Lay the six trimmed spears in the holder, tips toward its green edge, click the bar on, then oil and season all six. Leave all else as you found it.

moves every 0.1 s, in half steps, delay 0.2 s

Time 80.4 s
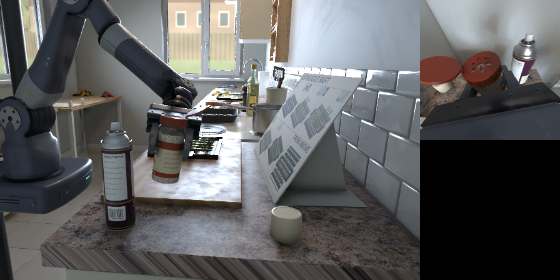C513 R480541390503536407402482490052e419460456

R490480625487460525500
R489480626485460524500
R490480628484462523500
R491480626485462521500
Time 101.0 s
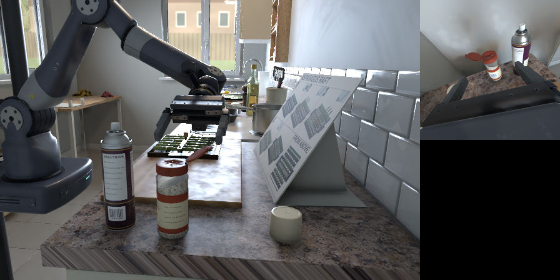C513 R488537394483541410402500519109e428467456

hold
R497498501
done
